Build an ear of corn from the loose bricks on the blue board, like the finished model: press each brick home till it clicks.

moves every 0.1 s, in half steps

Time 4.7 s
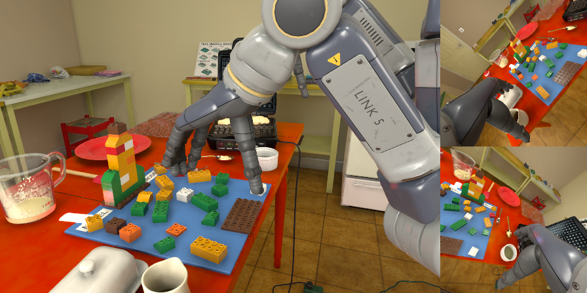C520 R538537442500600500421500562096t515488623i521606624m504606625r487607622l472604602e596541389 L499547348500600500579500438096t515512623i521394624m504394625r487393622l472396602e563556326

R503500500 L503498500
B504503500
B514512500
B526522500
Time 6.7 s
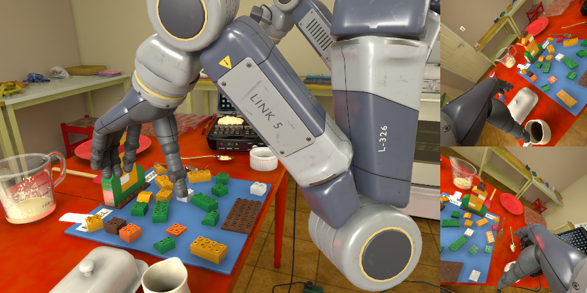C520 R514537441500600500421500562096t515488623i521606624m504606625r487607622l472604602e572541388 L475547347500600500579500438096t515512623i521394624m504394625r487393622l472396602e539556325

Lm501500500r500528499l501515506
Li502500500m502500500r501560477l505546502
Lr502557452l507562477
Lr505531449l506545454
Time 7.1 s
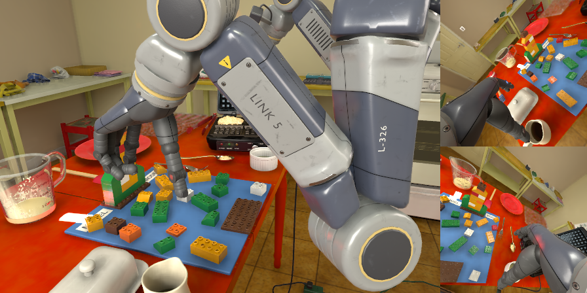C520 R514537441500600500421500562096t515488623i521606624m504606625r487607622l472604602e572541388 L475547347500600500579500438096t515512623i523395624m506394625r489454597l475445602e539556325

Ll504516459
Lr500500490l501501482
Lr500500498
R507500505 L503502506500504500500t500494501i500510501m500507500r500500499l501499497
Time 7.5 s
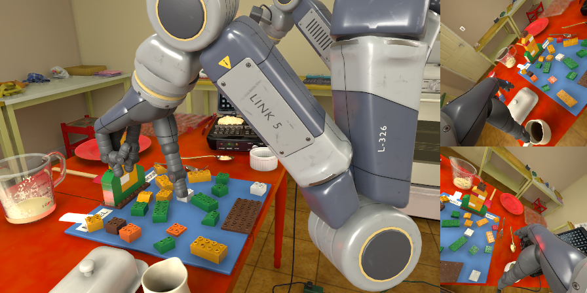C520 R514537441500600500421500562096t515488623i521606624m504606625r487607622l472604602e572541388 L475547347500600500579500438096t515512623i523395624m506394625r490460567l479462563e539556325

R516500518 L506508519500512500500t500488501i500515501m500512500
R533502535 L511520539500526500500t500488501i501513500m500512500r500500499e511504533
R552506559 L515534563500542500500t500487500i501511500m500512500l500500499e518506543
R565510576 L519546583500556500500t500488500i500512500m500512500e520504533
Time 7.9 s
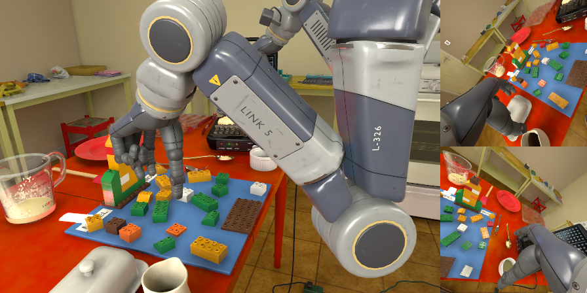C520 R522538450500600500421500562096t515488623i521606624m504606625r487607622l472604602e572542391 L477553357501600500561500421069t515496624i524414625m506410625r490460566l479461560e541557331

R573510585 L519552591500562500500t500487500i500512500m500512500e513504517
R575508586 L521554593501562501500t500489500i500505500m500511500e503500500
R575508586 L521552593501562501500t500496500i500504500m500505500e486500485
R573510585 L519552591501564501500t500497500m500504500
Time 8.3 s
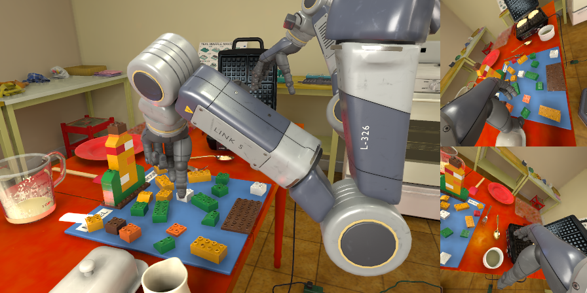C520 R537540469500600500421500562096t515488623i521606624m504606625r487607622l472604602e567543401 L481565378500600500518500402048t515485624i524423625m506422625r490460566l479461560e542557331

R573510585 L519552594501564501500t500499500
R572508583 L518552593501564501500t501487498i499507499m500507498r500500498l500500498
R568508579e473486574 L521552593500564500500t500499500i500501500m500501500r500499500l501500500
R562508570e479484569 L519552591501562499500i500498500r500500501l500500501
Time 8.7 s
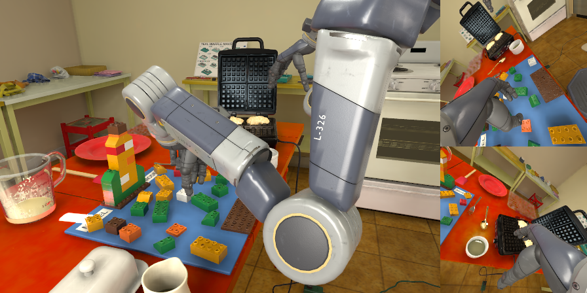C520 R552542487500600500421500561096t515488623i521606624m504606625r487607622l472604602e560541417 L485577398500600499469499405038t515479624i523427625m506426625r490460565l479461559e526555325

R553508560 L517548586503558500500t499505501r500500501l500500501
R542506548 L516544576503552500500
R531502534 L512540563503544500500
R522500521 L508534547503534500500
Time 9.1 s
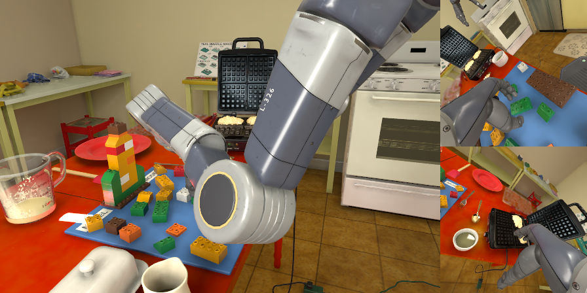C520 R559544496500600500421500562096t515488623i521606624m504606625r487607622l472604602e559539429 L488586412500600499439500421044t515483625i523424625m506424625r490460566l479461560e507548329

R512500510 L505528526501524501500
L502520511501516501500
L503512503
R501498499 L500504500500504500500
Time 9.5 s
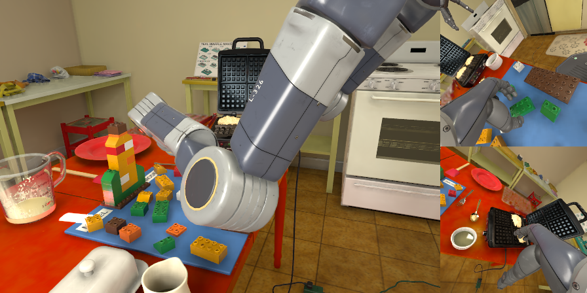C520 R561544498500600500421500562096t515488623i521606624m504606625r487607622l472604602e559539431 L488591416500600500429500430044t515483625i523424625m506424625r490460566l479461560e502546333

L501500499500502500500
hold
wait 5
R503498497
L503498497
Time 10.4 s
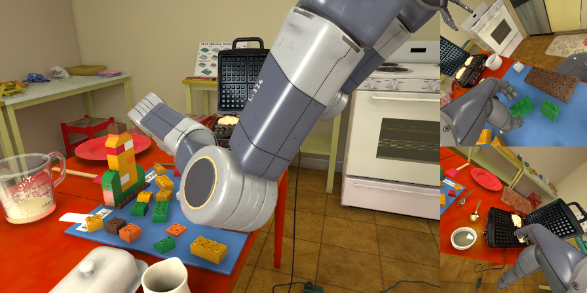C520 R561544498500600500421500562096t515488623i521606624m504606625r487607622l472604602e559539431 L488591416500600500428500430044t515483625i523424625m506424625r490460566l479461560e502546334

hold
hold
hold
L501512499
L500522500
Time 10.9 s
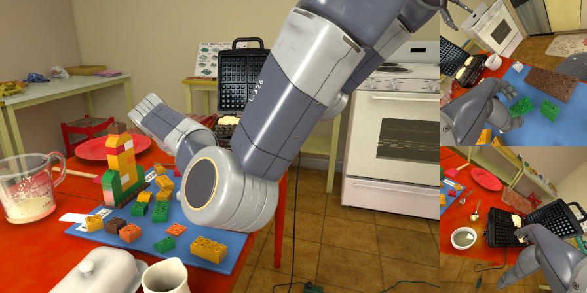C520 R561544498500600500421500562096t515488623i521606624m504606625r487607622l472604602e559539431 L489592416500600500428500430044t515483625i523424625m506424625r490460566l479461560e502546333

L501524499
L501520499
hold
L501502499
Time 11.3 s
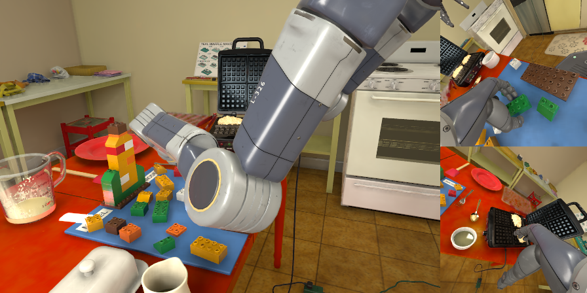C520 R561544498500600500421500562096t515488623i521606624m504606625r487607622l472604602e559539431 L489596416500600500428500430044t515483625i523424625m506424625r490460566l479461560e503546334

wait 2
Lt500493500i500505500m500505500
hold
Lt500494500i500504500m500505500
Lt500495500i500504500m501505500
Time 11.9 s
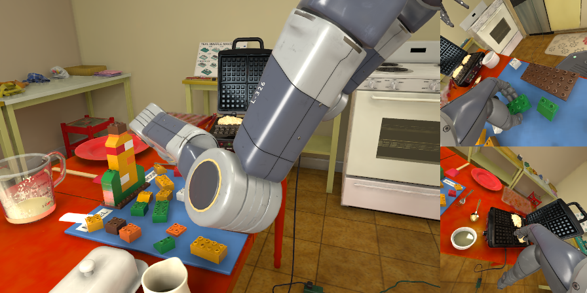C520 R561544498500600500421500562096t515488623i521606624m504606625r487607622l472604602e559539431 L489596416500600500428500430033t515476625i523428625m506429625r490460566l479461560e503547334

Lt500495500i500504500m501505500
Lt500500499i500504500m500501500
Lt500498499i501500500m500501499
Lt502481495i499507498m499509497r500500498l500500499
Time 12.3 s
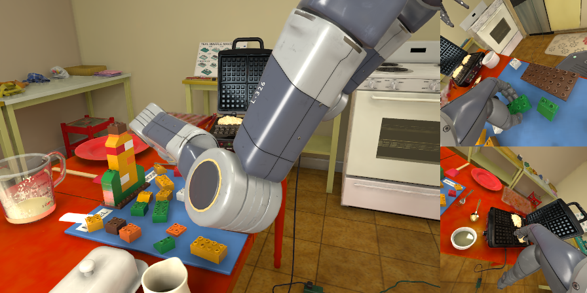C520 R561544498500600500421500562096t515488623i521606624m504606625r487607622l472604602e559539431 L489596416500600500428500430030t515476624i524431625m506431626r490460566l479461560e503547334

Lt504465487i498515495m499516493r500500497l501500497
Lt505456479i497521492m499522490r500500497
L501494499t505458480r500500497l501499497
L501486499r500500497
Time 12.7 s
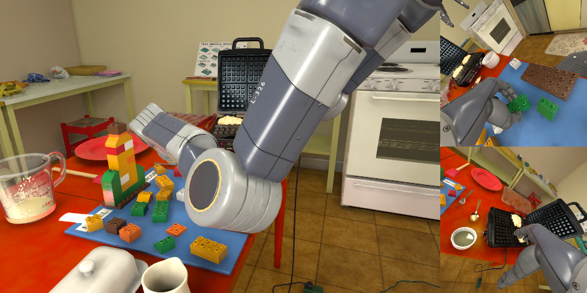C520 R561544498500600500421500562096t515488623i521606624m504606625r487607622l472604602e559539431 L489596416500600500428500430025t515472624i523432625m507432625r490460563l479460557e503546334

L503472497i498521493r500500497l500500498e489494497
L506458495500504500500r500500497l500500498e486492494
L515454486501514499500e487492495
L526462476501530499500r500499497l500499498e487492495
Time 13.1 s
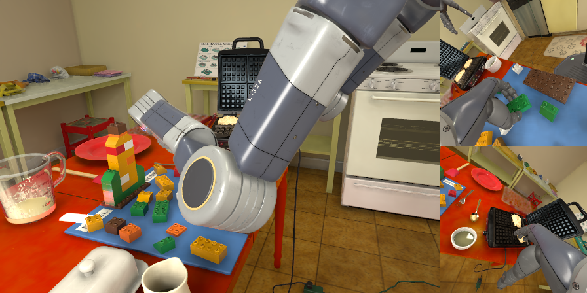C520 R561544498500600500421500562096t515488623i521606624m504606625r487607622l472604602e559539431 L490588415500600500425500434025t515472624i524432625m507432625r490460559l479460554e501545333

L535478465500546500500
L541492459499556501500
L543500458500562500500r500499499l500499498
L545502458499564499500
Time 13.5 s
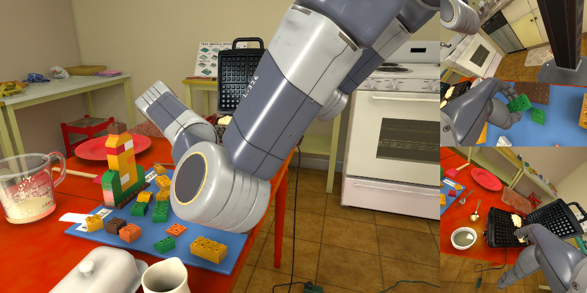C520 R561544498500600500421500562096t515488623i521606624m504606625r487607622l472604602e559539431 L498586407500600501405500468025t515472624i524432625m507432625r490459557l478459552e499544332

L544504459499562499500
L540506463500558500500r499499499e483488502
L532510467500550500500e472478502
L524516475500542500500e469474504
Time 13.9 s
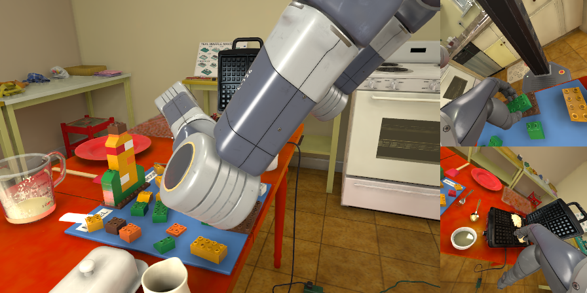C520 R561544498500600500421500562096t515488623i521606624m504606625r487607622l472604602e559539431 L506587399500600501401500511025t515472624i524432625m507432625r490458556l478458551e496541332

L516520485499534499500e471476510
R501500499 L509518492499524499500e477482513
L503512497500514500500e485488511
L501506499500508500500
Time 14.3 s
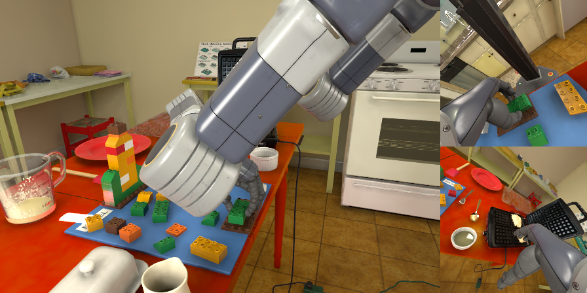C520 R561544498500600500421500562096t515488623i521606624m504606625r487607622l472604602e559539431 L509591397500600500405500530025t515472624i524432625m507432625r490458556l478458551e491538334

hold
hold
hold
L501500499
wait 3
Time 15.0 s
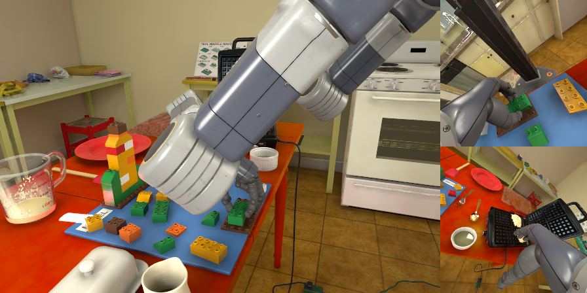C520 R561544498500600500421500562096t515488623i521606624m504606625r487607622l472604602e559539431 L508592397500600500405500532025t515472624i524432625m507432625r490458556l478458551e491537334

L501504499
L501508501
L501512501
L501512499
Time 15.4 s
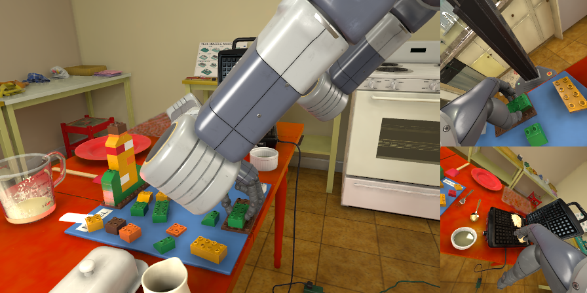C520 R561544498500600500421500562096t515488623i521606624m504606625r487607622l472604602e559539431 L508594397500600500405500532025t515472624i524432625m507432625r490458556l478458551e491538335

L501514499
L500518500
L500526500
L500528500
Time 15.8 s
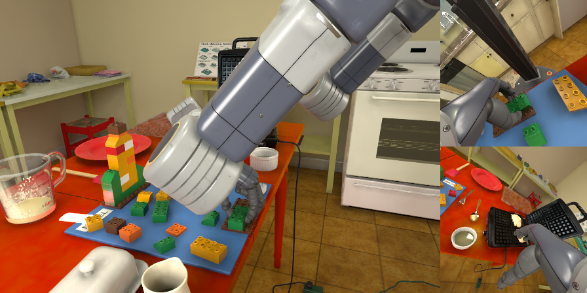C520 R561543498500600500421500562096t515488623i521606624m504606625r487607622l472604602e559539431 L509595397501600500405501532025t515472624i524432625m507432625r490458556l478458551e492538335

L500530500
hold
hold
hold
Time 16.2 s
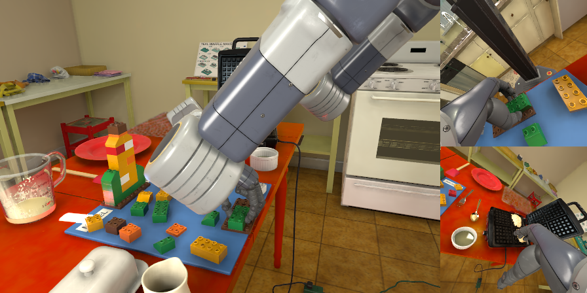C520 R561544497500600500421500562096t515488623i521606624m504606625r487607622l472604602e559539431 L509596397501600500405501532025t515472624i524432625m507432624r490458556l478458551e492538335

hold
Le486486502
L499528501e462464506
Le452450509
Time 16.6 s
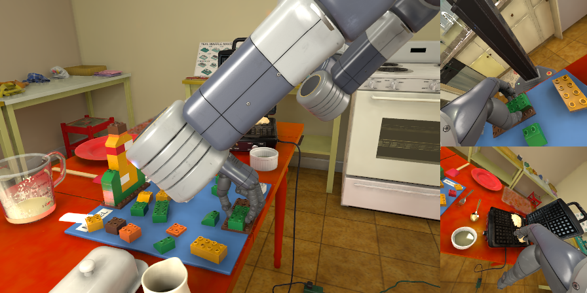C520 R561544497500600500421500562096t515488623i521606624m504606625r487607622l472604602e559539431 L509596397501600500405501532025t515472624i524433624m507433624r490458556l478458551e487534336

Le451444515
Le457440521
Le462440527
Le468440533
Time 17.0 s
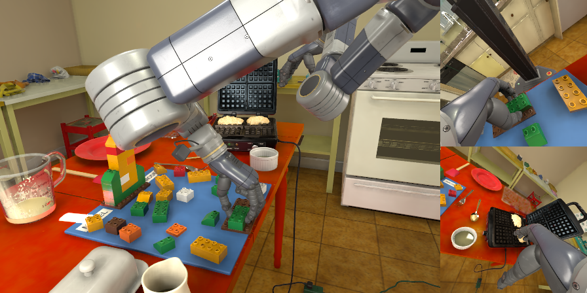C520 R561544497500600500421500562096t515488623i521606624m504606625r487607622l472604602e559539431 L509596397501600500405501532025t516472624i524433624m507433624r490458556l478458551e476519339

Le473440539
L499526501501500501500e480442543
Le489458538
hold
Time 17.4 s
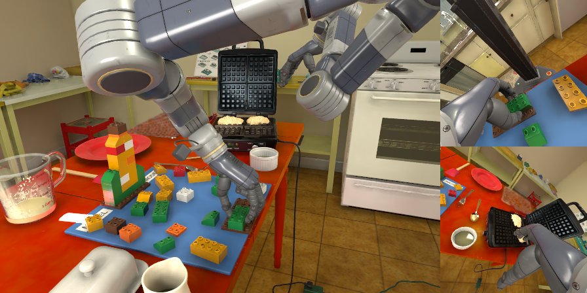C520 R561544497500600500421500562096t515488623i521606624m504606625r487607622l472604602e559539431 L509596397500600500405500532025t516472624i524433624m507433624r490458556l478458551e471505347

hold
hold
L499524501t504460481i497519494m498520492r500499500
L500512500t502479494i498509498m499510497
L500500500t500501500i501500500m501500500r500501500
